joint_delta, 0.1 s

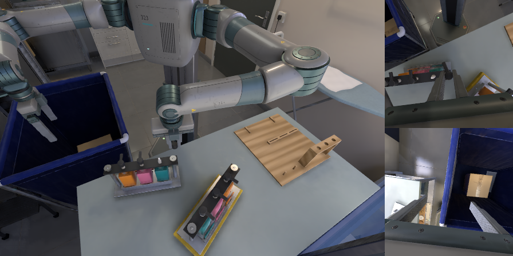R joints 85 57 -93 109 -95 84 -83, 565 -341 229, 0 0 -100, -70 -71 0, 128. L joints 93 45 -102 115 100 -79 -84, 498 198 250, -19 -10 -98, -48 88 1, 22. Torso joints 861. Base. Camera 865 381 789, -64 -20 -74, -30 95 1

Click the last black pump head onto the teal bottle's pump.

R503501501502503502500500 L496407503439509485390490 T497 B500500500
